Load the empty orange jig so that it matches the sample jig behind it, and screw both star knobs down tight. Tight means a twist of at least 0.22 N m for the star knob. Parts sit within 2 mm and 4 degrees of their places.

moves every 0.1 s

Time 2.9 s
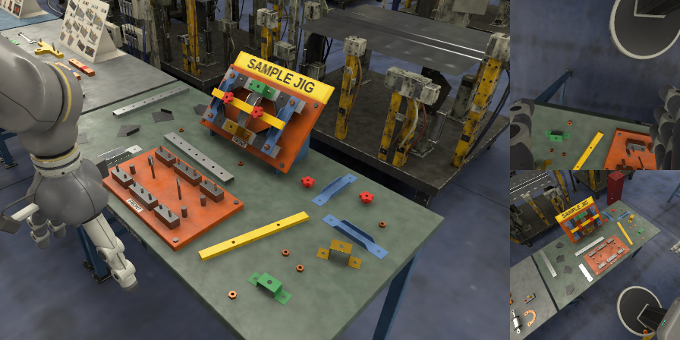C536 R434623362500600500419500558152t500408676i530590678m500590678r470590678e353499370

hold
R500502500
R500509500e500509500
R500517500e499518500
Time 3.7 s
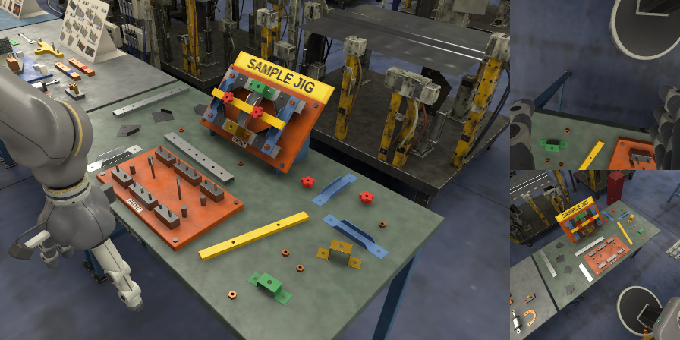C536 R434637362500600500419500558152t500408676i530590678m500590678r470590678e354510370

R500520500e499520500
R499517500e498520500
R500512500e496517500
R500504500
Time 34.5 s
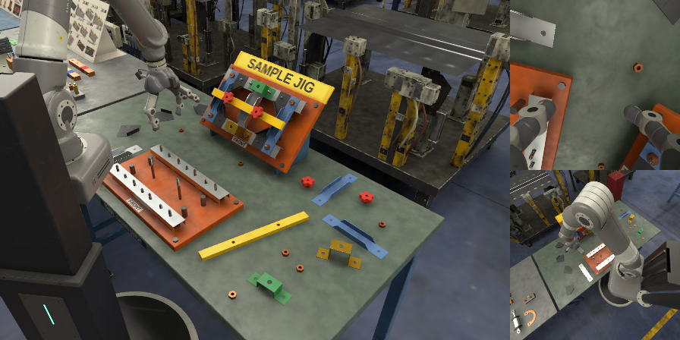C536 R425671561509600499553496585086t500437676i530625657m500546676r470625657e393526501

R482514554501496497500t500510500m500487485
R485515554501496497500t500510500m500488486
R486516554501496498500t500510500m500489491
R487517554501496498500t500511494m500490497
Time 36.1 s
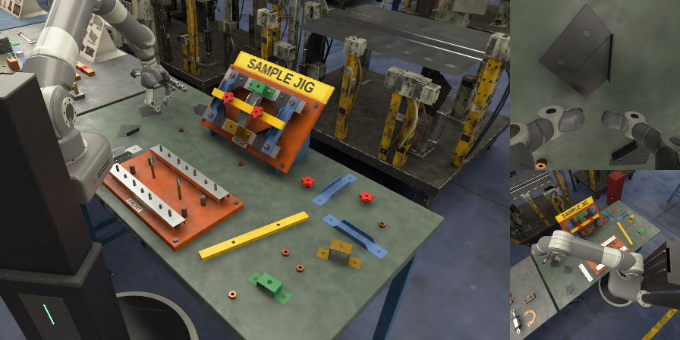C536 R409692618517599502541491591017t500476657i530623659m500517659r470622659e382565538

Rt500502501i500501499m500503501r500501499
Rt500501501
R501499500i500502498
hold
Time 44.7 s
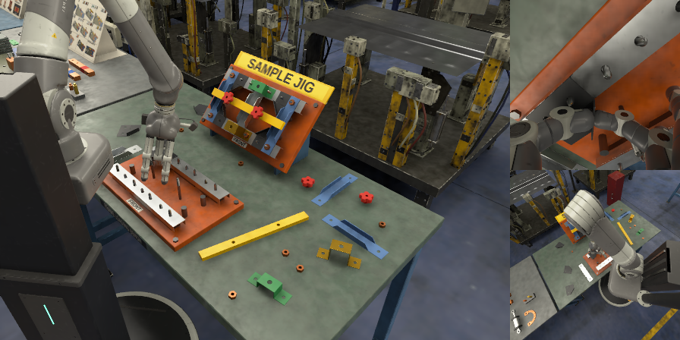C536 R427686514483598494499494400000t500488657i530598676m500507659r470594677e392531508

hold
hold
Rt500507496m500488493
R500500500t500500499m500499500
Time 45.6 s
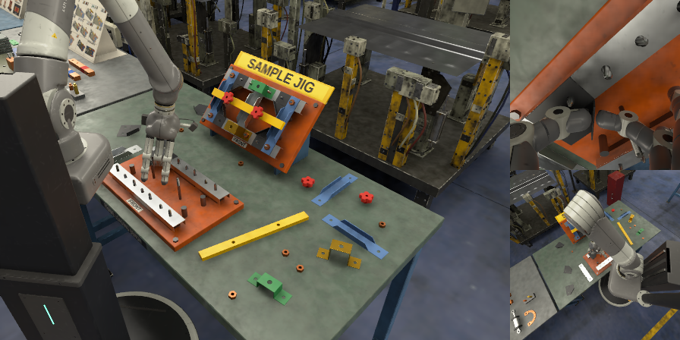C536 R427686514483598495499494400007t500483657i530602673m500513659r470600675e392531508

Ri500514491m500505500r500521487
Rt500498501i500512492m500502501r500518487
Ri500512491r500513490
R500494500i500510491r500508493
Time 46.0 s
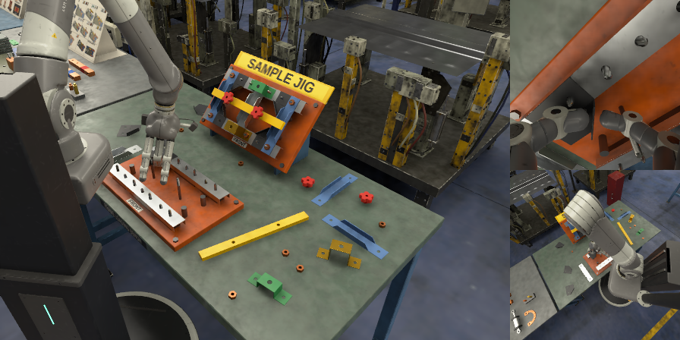C536 R427685513483598494499494400012t500480657i530619662m500516660r470621660e392531508

R500483500i500507494r500505496
R499477505500497500500t500502500i500504496
R498479512500492499500i500505496
R497484527500483498500
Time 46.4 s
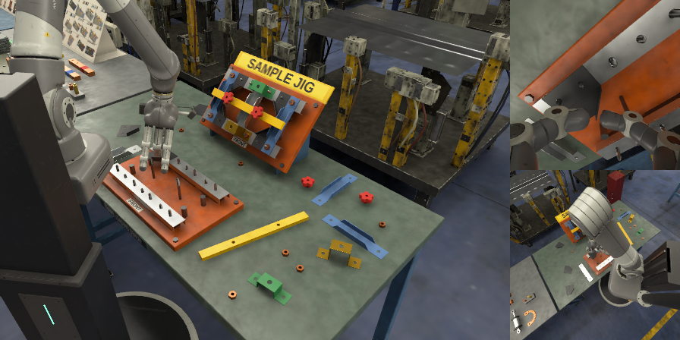C536 R426677517485599494508495400011t500482658i530623658m500516660r470625657e387526502

R495489544500473496500
R493494555500467495500t500495500i500501499m500505500
R493497561501464494500t500495500
R494498563502464495500
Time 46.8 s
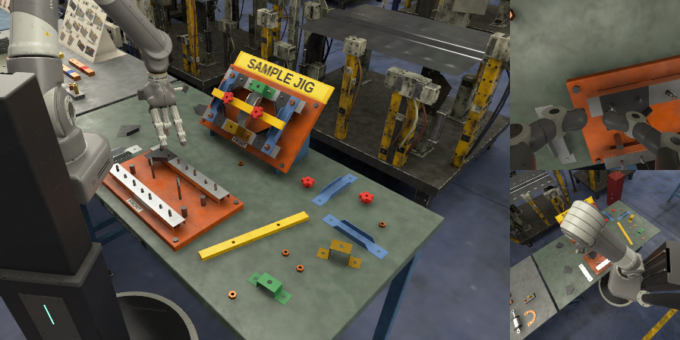C536 R423674542497599490555493417018t500478658i530625657m500520660r470625657e379529506

R494498563503465495500
R493499563504467496500
R493499563504469496500
R495500563505470497500
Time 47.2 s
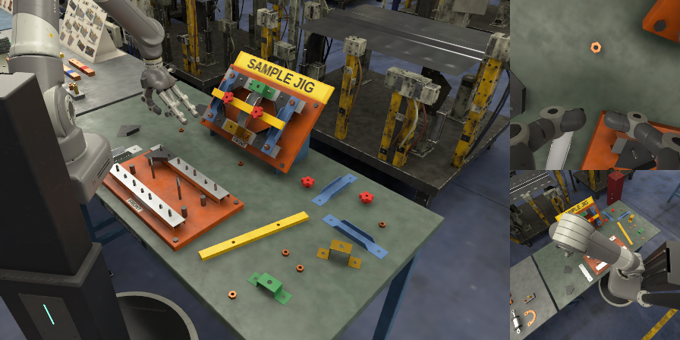C536 R420673570507600495588491454020t500477658i530625657m500521660r470625657e375535514

R497502563505470498500
R503505561506471498500
R510508560506472499500
R520512556506473499500
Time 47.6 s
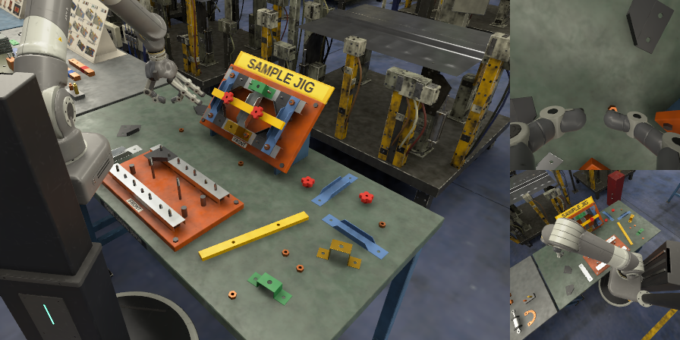C536 R421676597509599505600491496020t500477658i530625657m500521660r470625657e379544523

R531516550507476500500
R539521542507479501500
R544526535506482501500
R538528526505487501500
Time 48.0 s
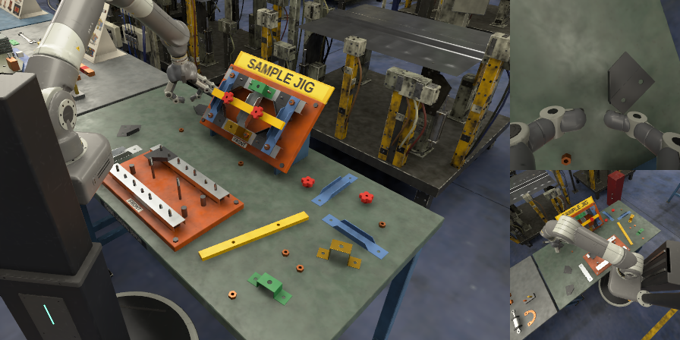C536 R437686615505599514596491526020t500477658i530625657m500521660r470625657e395558533

R524526515504493501500
R512517506503497500500
R505507501502499500500
hold
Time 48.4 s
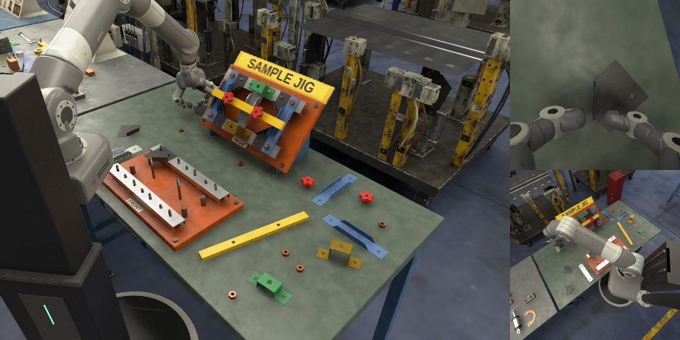C536 R441692618504599516595491531020t500477658i530625657m500521660r470625657e403566536

R502500499
hold
R501504501
R501510503501501500500
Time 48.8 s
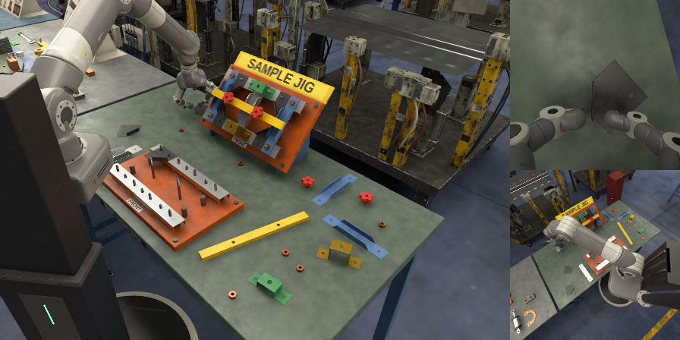C536 R441693618504598517595491531020t500477658i530625657m500521660r470625657e403566536

R501514503
R501513502
R501509502
R500506501
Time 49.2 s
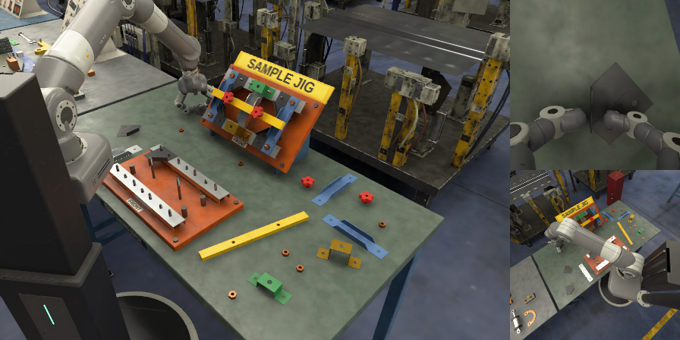C536 R442698620504598518595491530020t500477658i530625657m500521660r470625657e404570537

R500504500t500506500m500495500
hold
Rm500495500
Rt500503500m500495500
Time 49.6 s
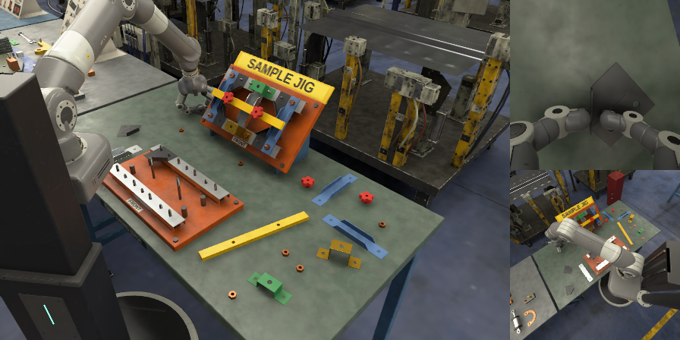C536 R442699620504598518595491530010t500483658i530625657m500516660r470625657e404570538

Rt500503500m500495500
Rt500498500m500495500
Rm500495500
Rm500495500
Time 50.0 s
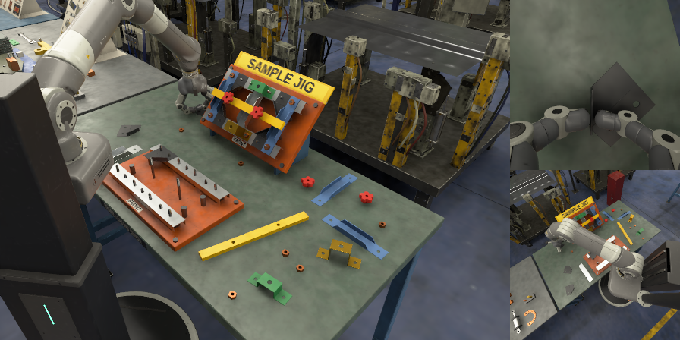C536 R442699620504598518595491530005t500482658i530625657m500509660r470625657e404570537

Rt500506498i500497503m500493496r500498501
Rt500512494i500494506m500486490r500495504
Rt500517491i500493506m500481486r500493506
Rt500513493i500492506r500492506
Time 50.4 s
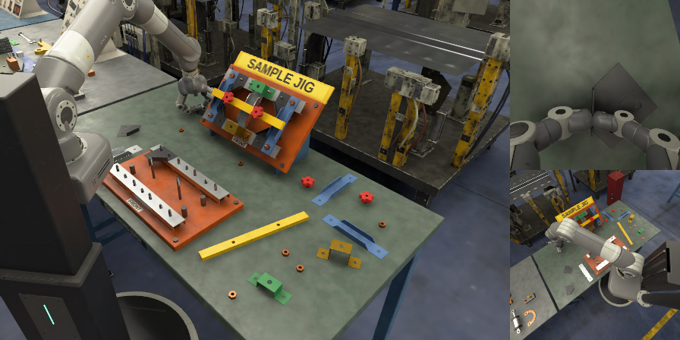C536 R442699620504598518595491530000t500486656i530619662m500506657r470619662e404570538

R500497500t500513493i500492506r500492506
R500493500i500492506m500481488r500492506
R498486499500501500500i500492505r500492505
R494479496500502500500i500492505r500492505
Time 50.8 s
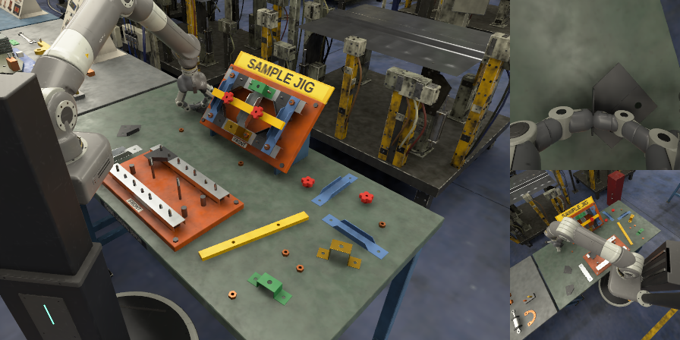C536 R441695619504598518595491529000t500487657i530608669m500506658r470608669e404568537

R485471490500505499500i500492505r500492505
R474464482500510499500i500492505r500492505
R465462472499515500500
R463464464499519500500
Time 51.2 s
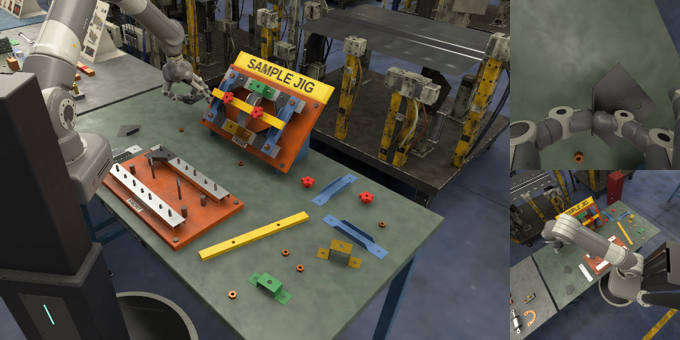C536 R430680609507598517599490512000t500487657i530600675m500506658r470600675e392553530

R468469457499522500500
R477474450499524501500
R488479444499526501500
R498483439499527501500
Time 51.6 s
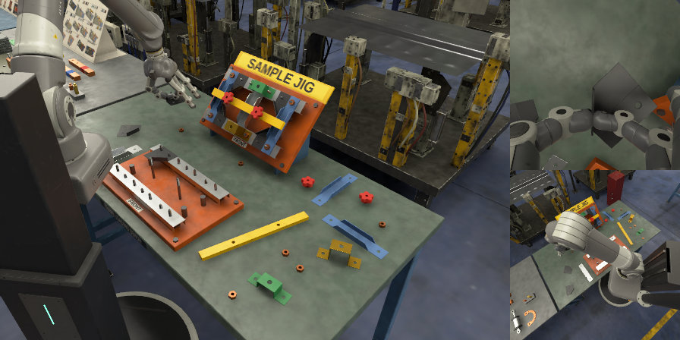C536 R422669587512598514596492475000t500487657i530599675m500506658r470599675e378536516

R503486437499527501500
R506487437499527501500
R508488440499527500500
R510490445498525500500
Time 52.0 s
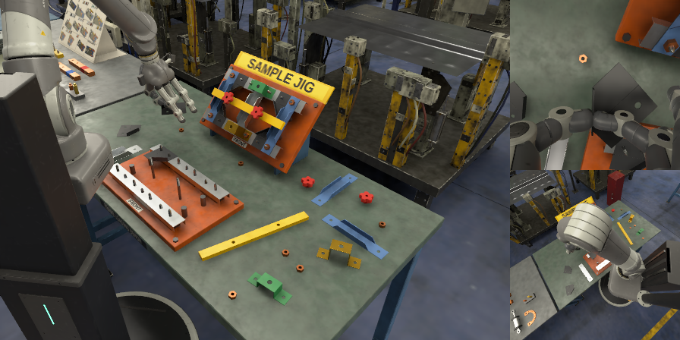C536 R425664560515598509579493439000t500487657i530599675m500506658r470599675e373526501

R508495456498520500500
R506501470499514500500
R504504484499508500500
R502503494
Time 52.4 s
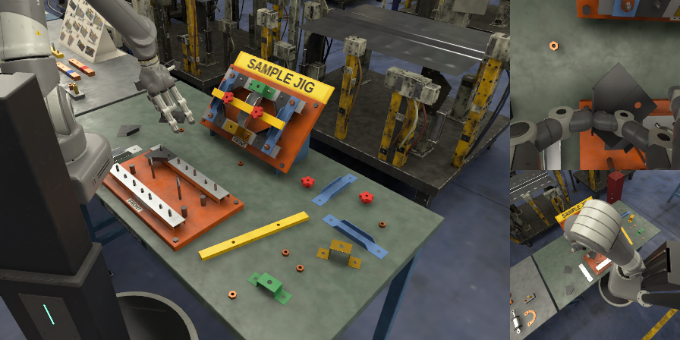C536 R428664549516599505567493426000t500487657i530599675m500506658r470599675e372523495

hold
hold
R500499500
hold
B500500499
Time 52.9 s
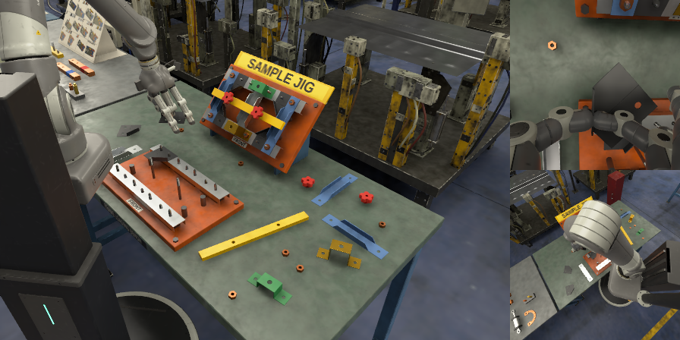C536 R428664549516599505567493426000t500487657i530599675m500506658r470599675e372523496

B494500491
B484500477
B472501466
R501499497 B463501458
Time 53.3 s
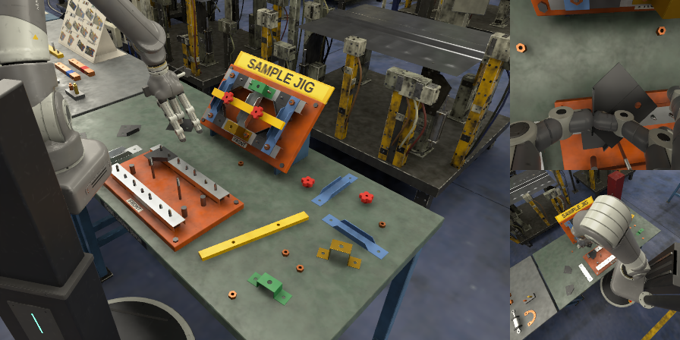C536 R438664534517599503558492419000t500487657i530599675m500506658r470599675e376523490

R500499498 B457501450
R500499499 B454501444
R501499500500501500500 B454501442
B457501444
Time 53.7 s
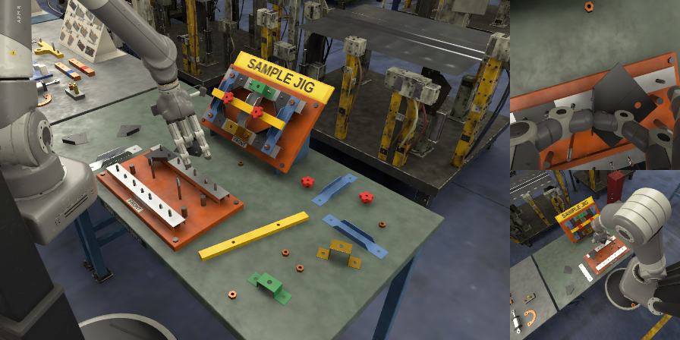C536 R451664501517599500542493409000t500487657i530599675m500506658r470599675e381523470

R499500500 B463500452
B472500464
B483499478
R500500502
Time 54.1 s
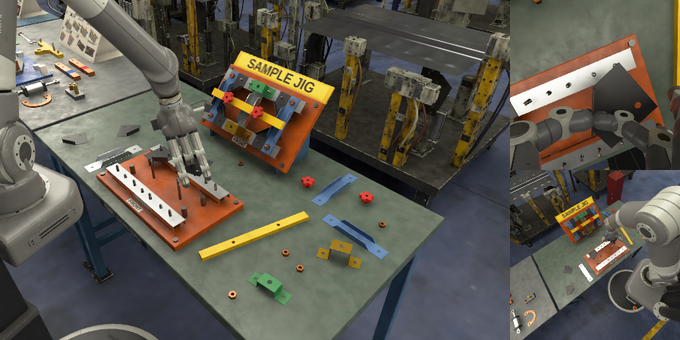C536 R454664484517599499533493406000t500487657i530599675m500506658r470599675e383523457

R500500503
hold
R500500500
hold
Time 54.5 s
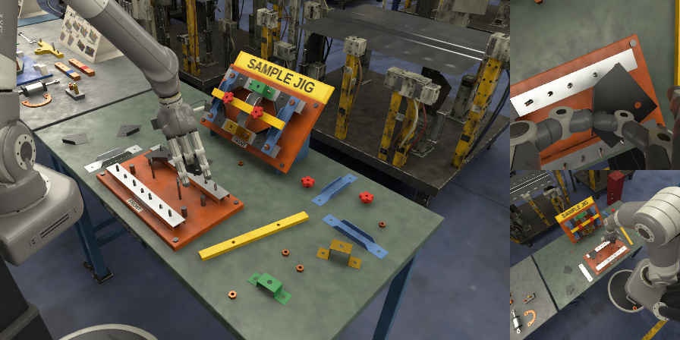C536 R454664485517599498533493406000t500487657i530599675m500506658r470599675e382523457

hold
hold
hold
R494503492500504500500 B500500500
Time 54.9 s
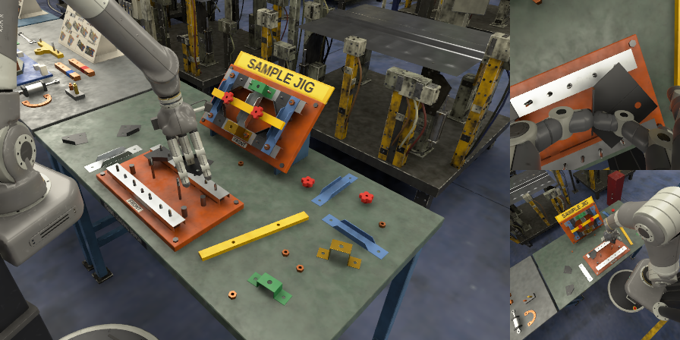C536 R455664484517599498532493406000t500487657i530599675m500506658r470599675e382523457

R488507483500509500500
R482512474500513500500
R478516468500516500500
R478519467499517500500
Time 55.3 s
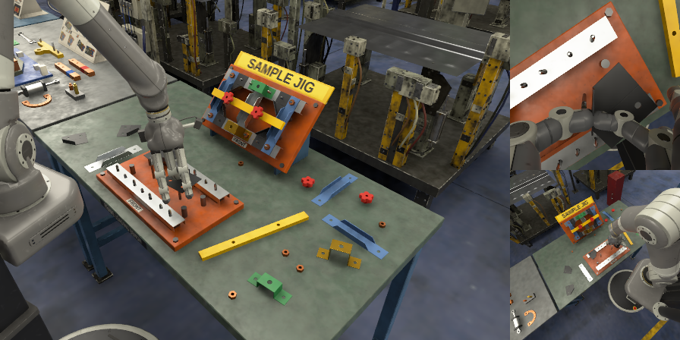C536 R446670472516599495511493401000t500487657i530599675m500506658r470599675e380523456

R481521471499516500500
R487520481499511500500
R493516490500506500500
R498509496
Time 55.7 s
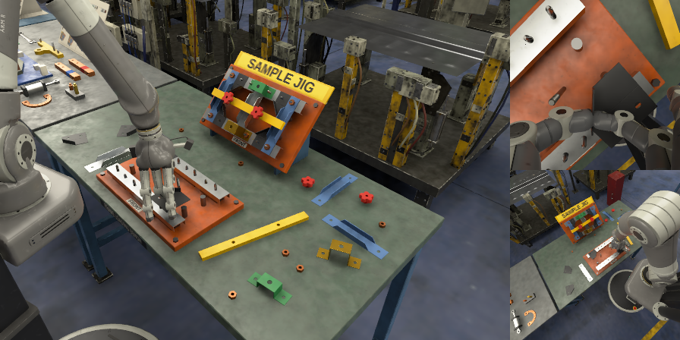C536 R442678465515599492497493400000t500487657i530599675m500506658r470599675e382525460

hold
R499500500499500500500
hold
R500500500
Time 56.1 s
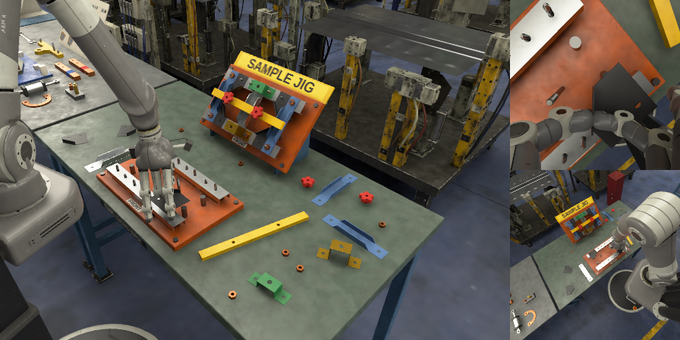C536 R441678465515599491497492400000t500487657i530599675m500506658r470599675e382525461

hold
R501505500
R500510500500500499500
R500512500
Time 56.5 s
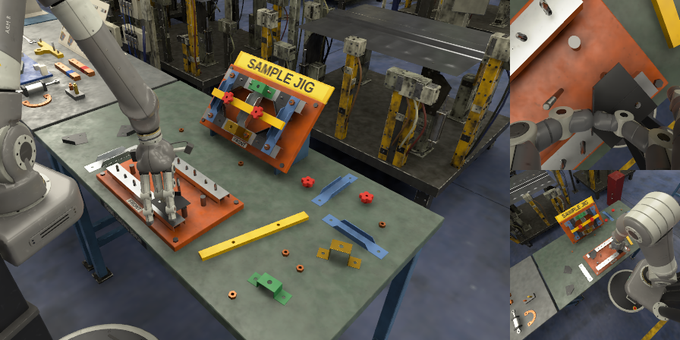C536 R442681464516598491497492400000t500487657i530599675m500506658r470599675e383526463

R500511500
R500511500
R500510500
R500506500
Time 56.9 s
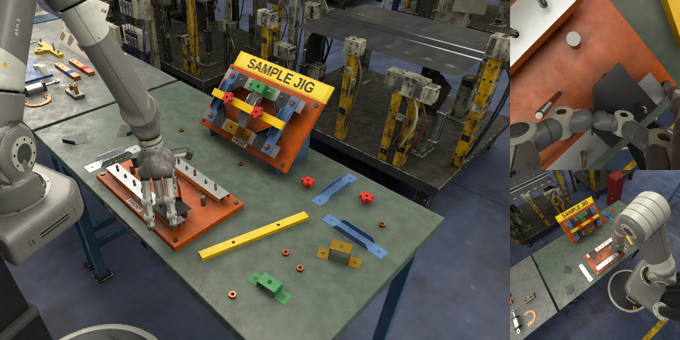C536 R442686465516598491496492400000t500487657i530599675m500506658r470599675e388529466

hold
hold
hold
hold
Rt500507496m500490495
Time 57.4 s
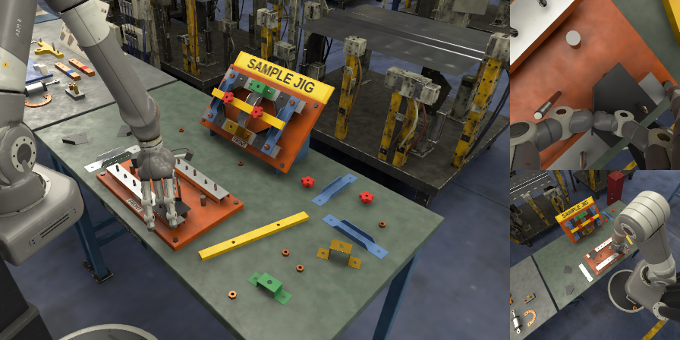C536 R442686465516598491497492400000t500487657i530599675m500506658r470599675e388529466

Rt500501500m500499500
Rt500498500m500501500
Rt500497500m500502500
Rt500496499m500503499
R500501500t500496499m500503499
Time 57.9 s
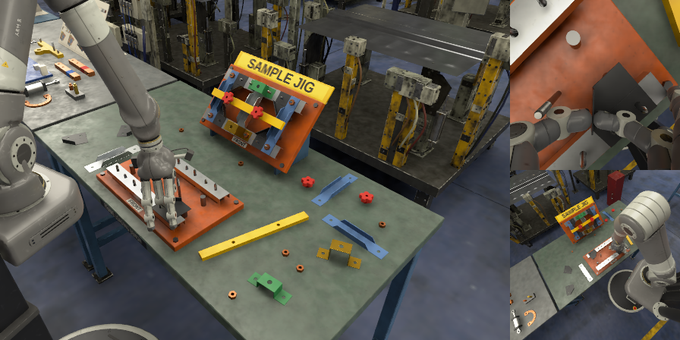C536 R442686465516598491497492400002t500484657i530599675m500509659r470599675e388529466

Rt500498500
Rt500501500
R500494500
R500483500t500501500
